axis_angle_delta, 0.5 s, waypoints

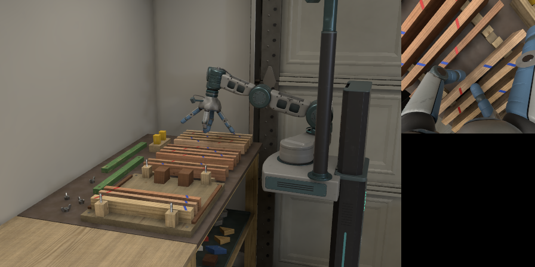R 514 -133 124, 11 14 -98, 9 -99 -13, 20, tips 0 -20 158, 125 0 138, 0 20 157, -124 0 138. Base. Camera -253 1741 679, 38 -88 -27, -92 -39 -1

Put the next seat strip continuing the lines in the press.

position: 1.3 -15.3 -1.0; rotation: 0.46 -0.88 -0.10 1.4; gripper: 2.1; thumb: 0.0 0.0 0.0; index: 0.0 0.0 0.0; middle: 0.0 0.0 0.1; ring: 0.0 0.0 0.0
base: 0.0 0.0 0.0
